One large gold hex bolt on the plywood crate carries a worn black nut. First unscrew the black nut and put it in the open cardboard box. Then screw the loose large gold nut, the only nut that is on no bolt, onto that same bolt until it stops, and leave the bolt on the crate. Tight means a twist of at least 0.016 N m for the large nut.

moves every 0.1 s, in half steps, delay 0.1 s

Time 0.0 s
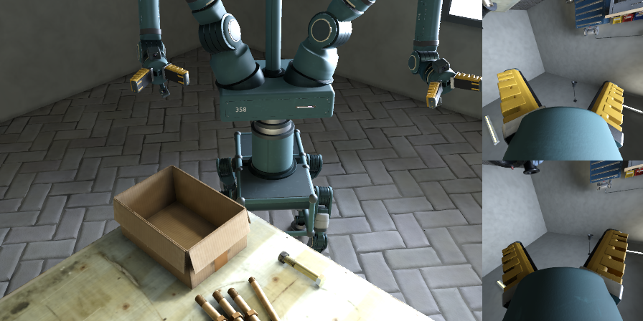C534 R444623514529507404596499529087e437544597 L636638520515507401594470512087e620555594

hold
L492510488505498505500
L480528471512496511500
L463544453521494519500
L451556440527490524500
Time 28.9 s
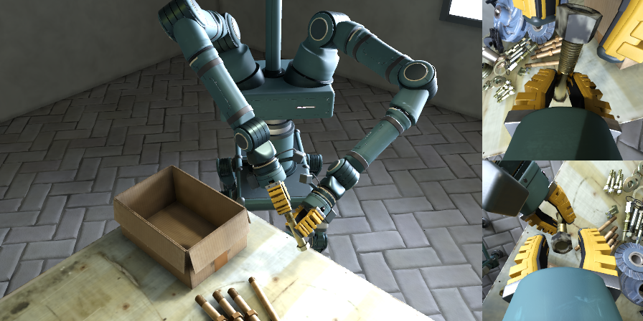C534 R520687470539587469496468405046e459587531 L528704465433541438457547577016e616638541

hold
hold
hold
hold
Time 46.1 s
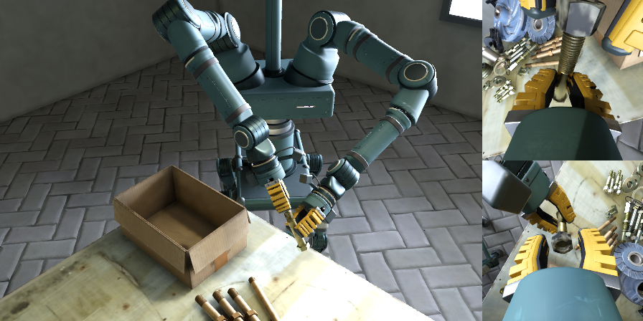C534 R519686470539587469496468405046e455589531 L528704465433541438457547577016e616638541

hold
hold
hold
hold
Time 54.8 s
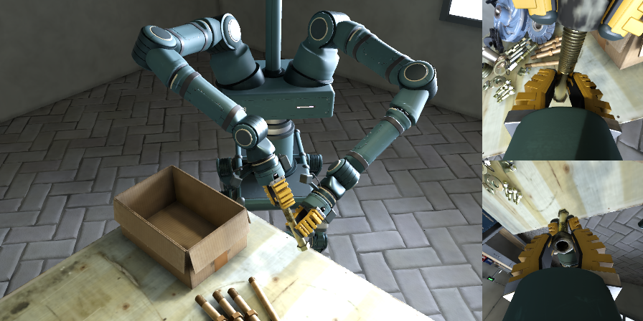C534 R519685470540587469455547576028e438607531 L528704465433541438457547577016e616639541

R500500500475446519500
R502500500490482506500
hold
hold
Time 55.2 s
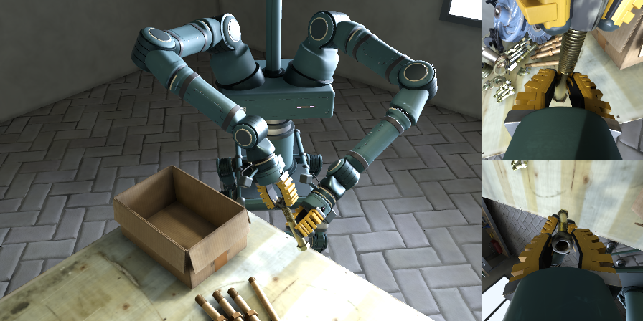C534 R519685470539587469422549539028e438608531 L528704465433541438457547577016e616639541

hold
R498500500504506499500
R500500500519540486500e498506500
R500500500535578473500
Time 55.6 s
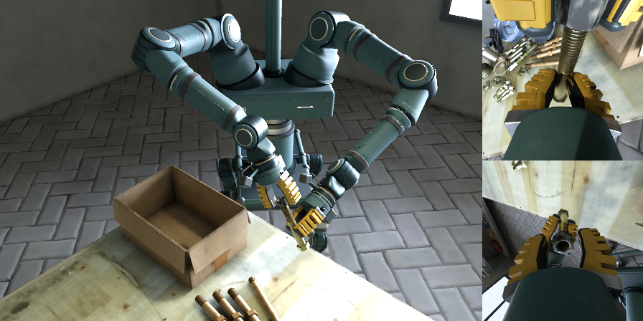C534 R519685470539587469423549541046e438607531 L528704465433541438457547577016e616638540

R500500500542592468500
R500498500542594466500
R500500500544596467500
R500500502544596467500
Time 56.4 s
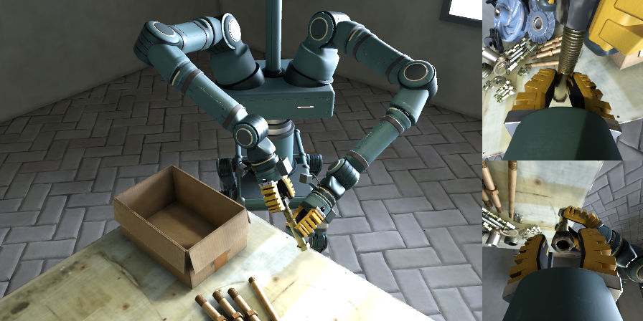C534 R519685470539587469551507586046e440604531 L528704465433541438457547577016e616638541

R500498500544596467500
R500500500542596466500
R500500500544596467500
R500500502544596467500
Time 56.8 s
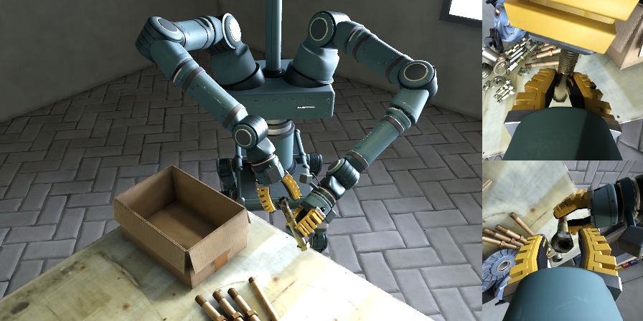C534 R519685470539586469591468526046e443600531 L528704465433541438457547577016e616638541

R500500502544596467500
R500498500544596467500
R500500500544596467500e516482499
R500500500544596467500
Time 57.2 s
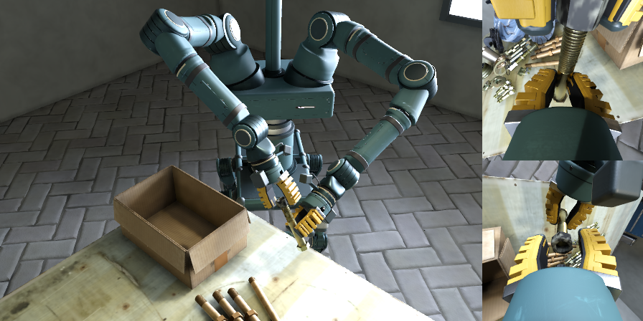C534 R519685470539587469571450450046e447596531 L528704465433541438457547577016e616638541

R500500502544598467500
R500498500540590468500
R500498500525554481500
R500500500510520492500
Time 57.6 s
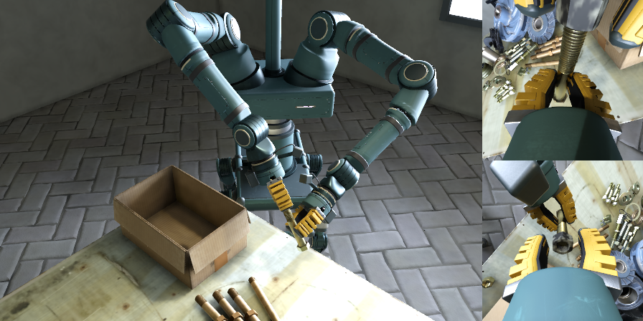C534 R519685470539586469506464407046e451591531 L528704465433541438457547577016e616638541

hold
hold
R500500500500500502476
hold
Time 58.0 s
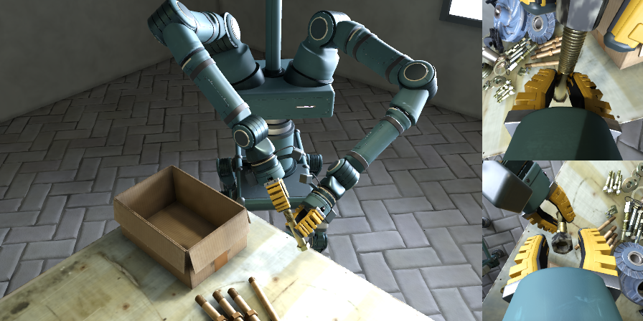C534 R519685470540586469496468405046e452590531 L528704465433541438457547577016e616638541

hold
hold
hold
hold
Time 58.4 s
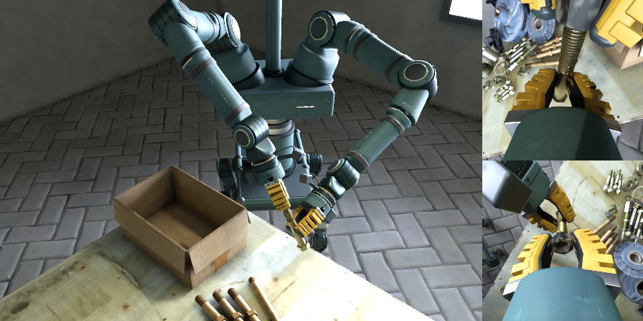C534 R519685470539587469496468405028e452590531 L528704465433541438457547577016e616638541

R500500500498492502500
R500500500483458515495
R500500500465424527500
R500500500456408531500
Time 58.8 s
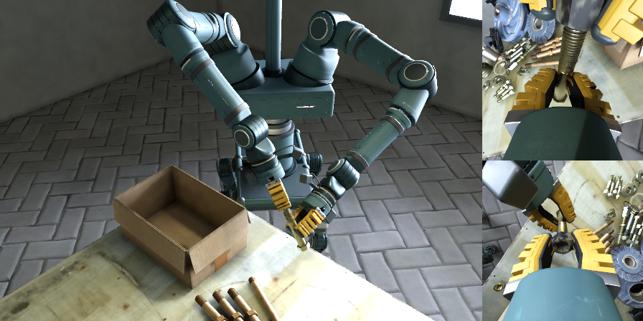C534 R519685470539587470511463408028e451592531 L528704465433541438457547577016e616638541

R500500500456404533500
R500500500456404533500
R500498500456404533500
R500500500456404533500
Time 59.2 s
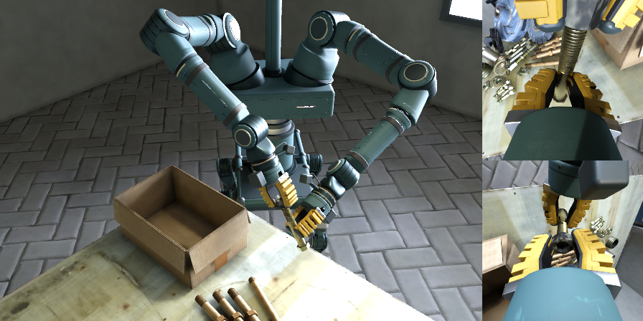C534 R519685470539587469574450454028e445597531 L528704465433541438457546577016e616639541

R500500500456404533500
R500500500456404533500
R500500500456406533500
R500500500456404533500
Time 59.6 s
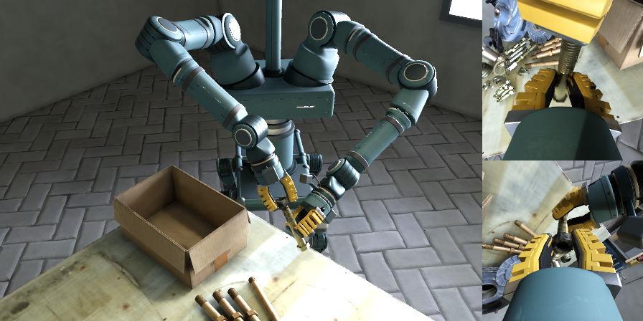C534 R519685470539587469590470531028e442601531 L528704465433541438457546577016e616638541

R500498500456402533500
R500498500456402535500
R502500500456402535500
R502500500456404533500
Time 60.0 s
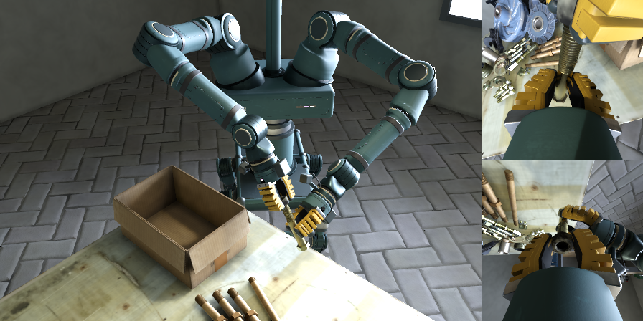C534 R519685470539587469547509588028e440604531 L528704465433541438457546577016e616639541

R500500500456404533500
R500498500454404533500
R500500500454404533500
R500500500456404533500e494512501
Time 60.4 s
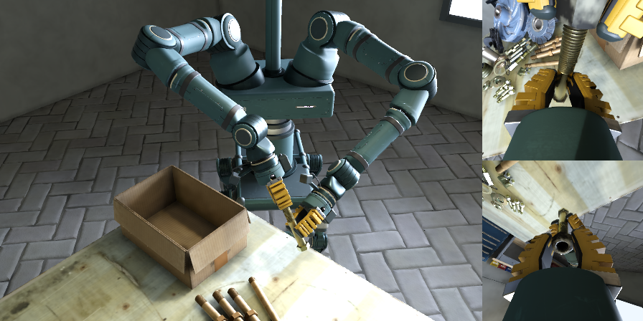C534 R519685471540587469473543586028e438606531 L528704465433540438457546577016e616639541

R500500500458408534518
R500500500473444521500
R502498500490482506500
hold
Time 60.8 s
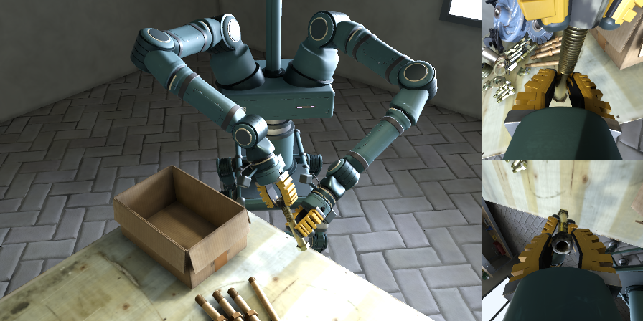C534 R519685471539587469423549540028e437608531 L528704465433541438457547577016e616639541

R500500500500500500500
hold
R500500500504506499500
R500500500519540486500
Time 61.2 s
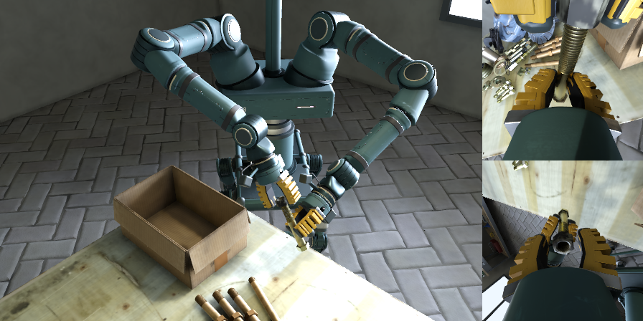C534 R519685471539586469422549539046e437608531 L528704465433541438457547577016e616638540

R500500500535578473500e500498500
R500500502542592468500
R500500502544596467500
R500500500544596467500
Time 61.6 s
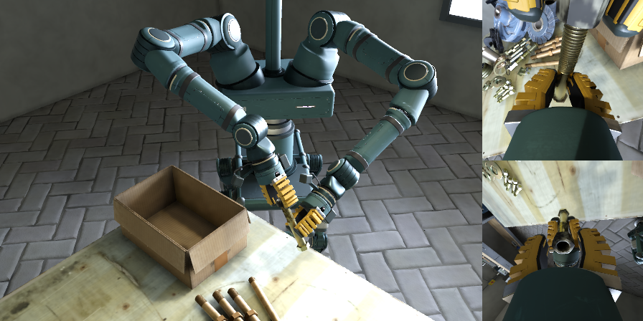C534 R519685471539587469459546579046e438607531 L528704465433541438457547577016e616638541

R500500500544598465500
R500500500544598465500
R500498500544596467500
R500498500544598467500
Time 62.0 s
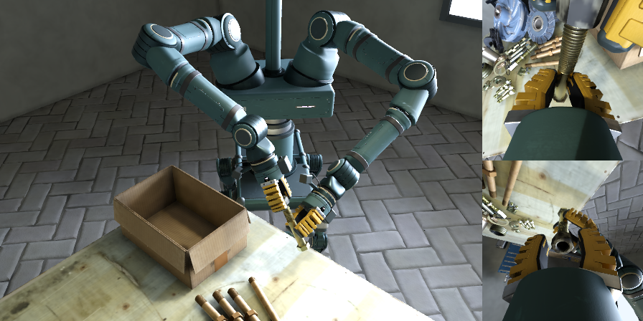C534 R519685471540587469533518593046e439605531 L528704465433541438457547577016e616638541

R500500500544598467500
R500500500544596467500e506490501
R500500500544596467500
R500500500544596467500
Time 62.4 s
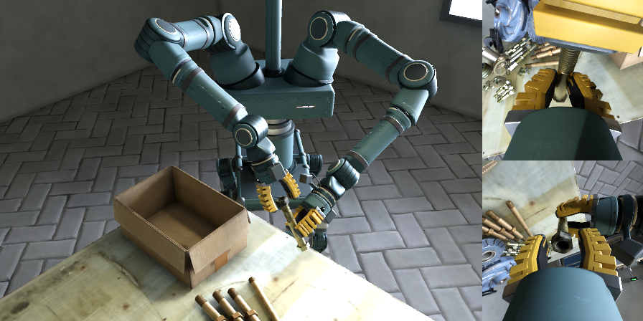C534 R519685470539587469586477545046e441602531 L528704465433541438457547577016e616638541

R500498500544598465500
R500500502544596467500
R500500502544594467500
R500500500544596467500
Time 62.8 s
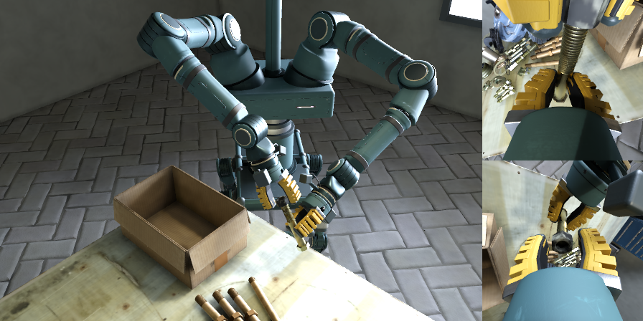C534 R519685471539587469581452467046e444598531 L528704465433541438457547577016e616638541

R500500500544596467500
R500498500544596467500
R500498500539590470500
R500500500525556481500
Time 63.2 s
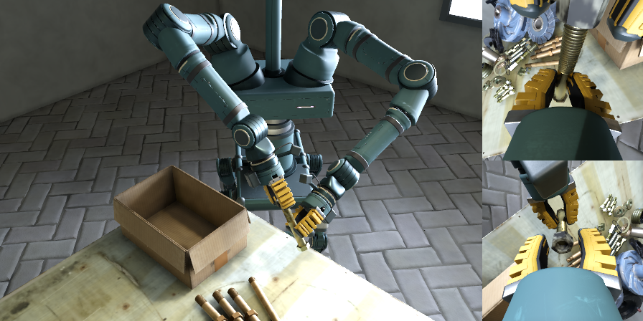C534 R519685471540587469523459412046e449593531 L528704465433541438457547577016e616638541

R502500500510520492500
hold
R500500502
R500498502500500500476
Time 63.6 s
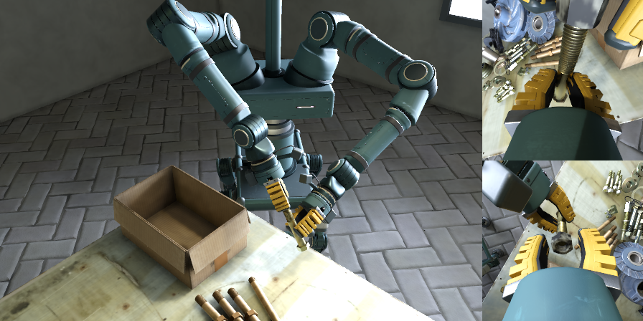C534 R519685470540586469496468405046e451591532 L528704465433541438457547577016e616638541

hold
hold
hold
hold
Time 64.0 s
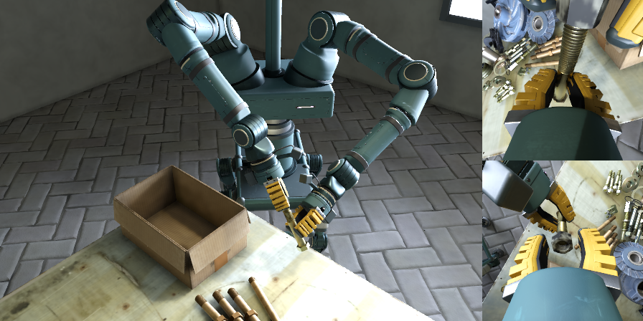C534 R519685471540586469496468405045e451591532 L528704465433541438457547577016e616638541

hold
R500500500497494503500
R500500500481460514500
R500500500463422527500
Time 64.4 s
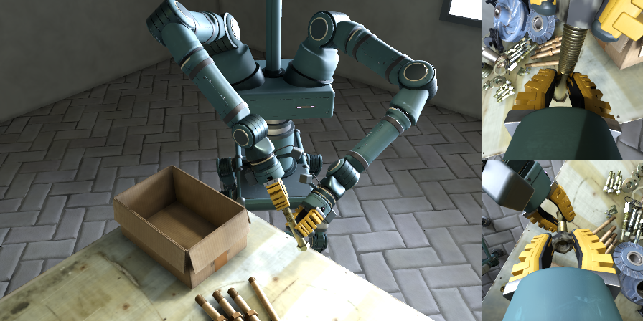C534 R519685471539587469498467405028e451590532 L528704465433541438457547577016e616638541

R500500500458408532500
R500500500458406534500
R500500500456404535500
R500500500454404533500
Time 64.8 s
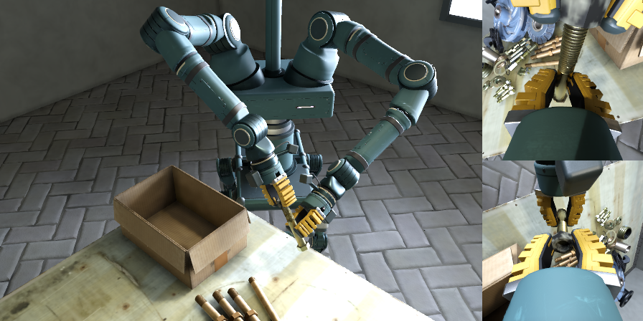C534 R519685471539587470560451437028e446596531 L528704465433541438457547577016e616639541

R500500500456406531500
R500500500456404533500
R500500500456404535500
R500500500456406533500
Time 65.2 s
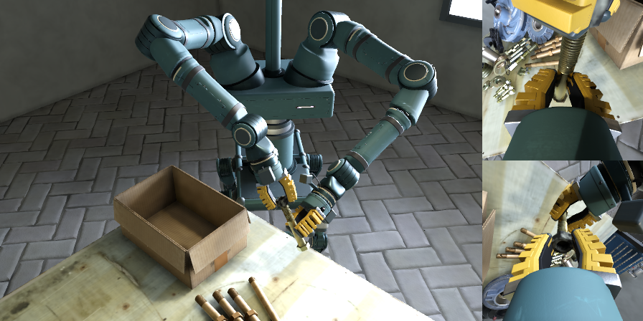C534 R519685471540587469592463513028e442600531 L528704465433541438457547577016e616638541

R500500500456404533500
R500500500456402533500
R500500500456404533500
R500500500456404535500
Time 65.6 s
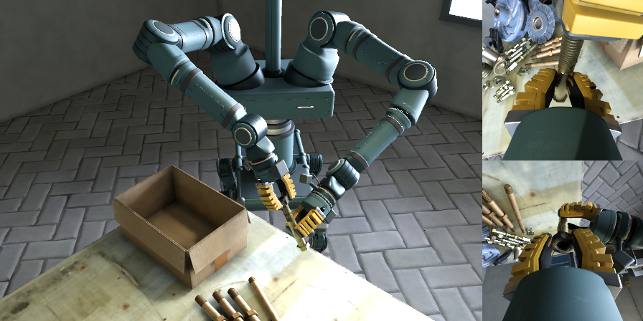C534 R519684471540587469563499578028e440603531 L528704465433541438457546577016e616639541

R500500500456406533500
R502500500456406533500
R500500500456402535500e492516500
R500500500456402535500
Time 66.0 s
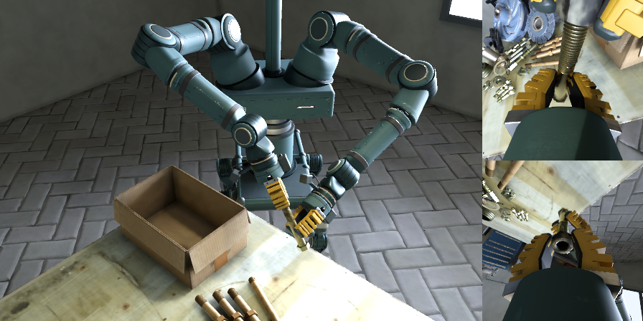C534 R519684471540586469493537593028e438606531 L528704465433541438457547577016e616639541

R500500500456404533500
R500500500459412530517
R502500500475444519500
R500500500490478508500
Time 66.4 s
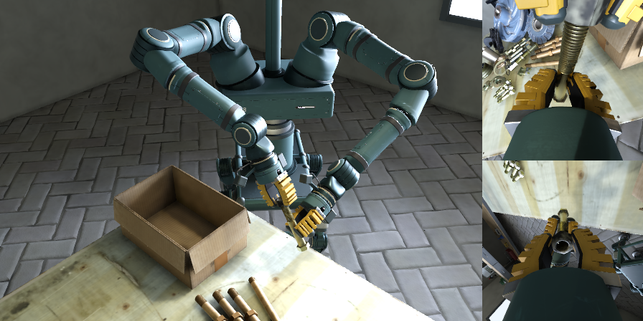C534 R519684471540586469428550548028e437608532 L528704465433541438457547577016e616639541

hold
R500500500502508498500
R500500500519542486500
R500500500535576473500
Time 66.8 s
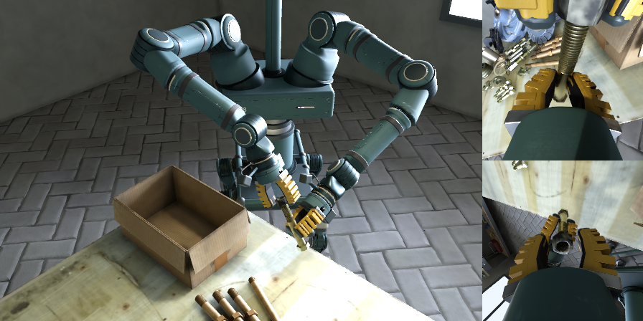C534 R519684471539587469423549541045e437608532 L528704465433541438457547577016e616638540

R500500500542592468500e502494500
R502500500544596467500
R500500500544594467500
R500498500544596467500
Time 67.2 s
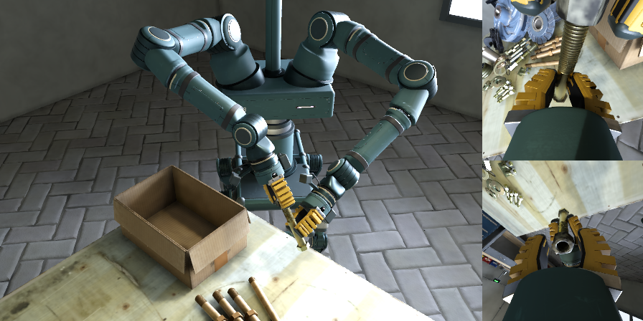C534 R519685471539587469477542588045e438607531 L528704465433541438457547577016e616638541

R500498500542596466500e504490501
R500500500544598467500
R500500502544596467500
R500498500542596466500
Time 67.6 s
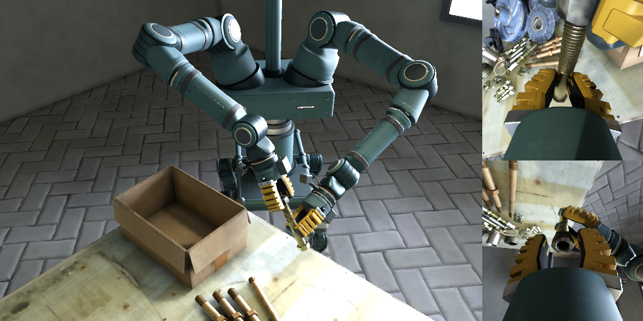C534 R519685471539587469551507585045e439605531 L528704465433541438457547577016e616638541

R500500500544596467500
R500500500544596467500
R500500500544596467500
R500498502544598465500
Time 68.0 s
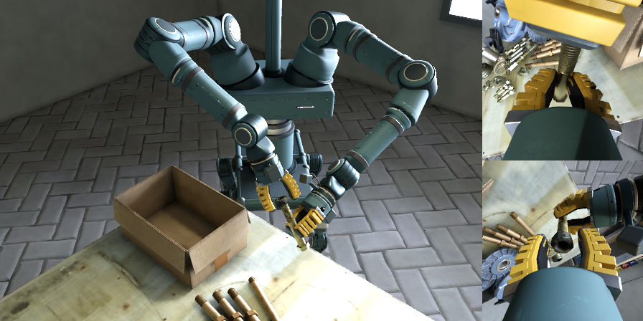C534 R519685471539587469591469527045e442601531 L528704465433541438457547577016e616638541

R500500502544596467500e510486500
R500500500544596467500
R500500500544596467500
R500500500544598465500
